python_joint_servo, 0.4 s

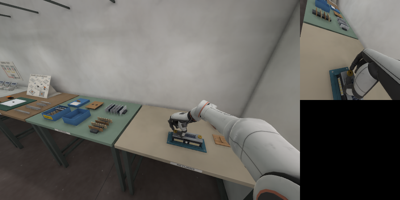R joints 4 -4 114 23 52 -77, 575 75 64, 4 2 -100, 78 62 4, 15, tips 25 40 155, 24 92 156, 9 61 105, -14 57 94, -30 55 84. Torso joints 279. Base. Camera 31 171 576, 88 14 -45, 15 -99 0
arm.servo_j([0.071, -0.067, 1.990, 0.405, 0.907, -1.351])
arm.gripper.move(0.015)
arm.move_thumb(0.025, 0.040, 0.155)
arm.move_index(0.024, 0.092, 0.156)
arm.move_middle(0.009, 0.061, 0.105)
arm.move_ring(-0.014, 0.057, 0.094)
arm.move_little(-0.030, 0.055, 0.084)
torso.move(0.279)
base.move(0.000, 0.000, 0.000)

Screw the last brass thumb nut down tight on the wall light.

arm.servo_j([0.136, 0.152, 1.743, 0.326, 1.423, -2.051])
arm.move_thumb(0.024, 0.040, 0.155)
arm.move_middle(0.009, 0.062, 0.105)
arm.move_ring(-0.014, 0.056, 0.093)
